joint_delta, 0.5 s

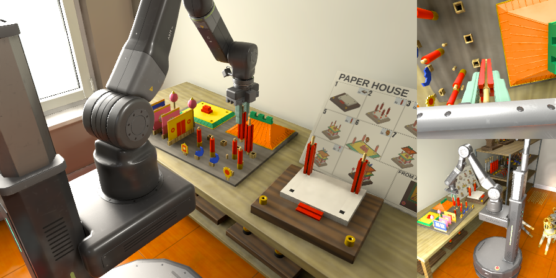R joints -11 45 94 0 41 -74, 532 22 125, 0 0 -100, 100 -8 0, 19. Torso joints 416. Base. Camera -261 -605 651, 61 61 -52, 70 -72 -2

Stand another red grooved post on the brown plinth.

R593467422502611523495 B500500500
